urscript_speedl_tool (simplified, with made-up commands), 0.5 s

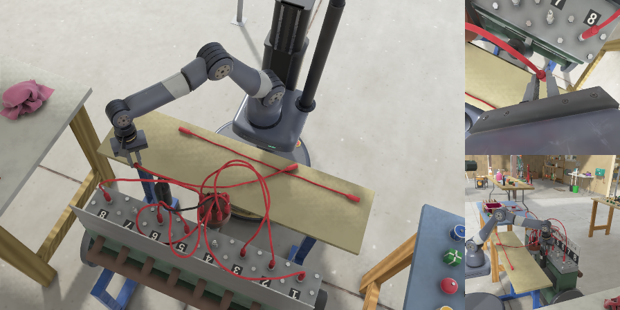R -280 1276 694, 9 97 -23, -94 0 -35, 16. Base. Camera 1419, 4 87 50, 100 -4 0

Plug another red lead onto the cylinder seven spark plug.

speedl(in_tool([0.149, 0.060, 0.057, -0.16, 0.57, 0.38]), a=5)
rq_move(255)
set_base([0.000, 0.000, 0.000])
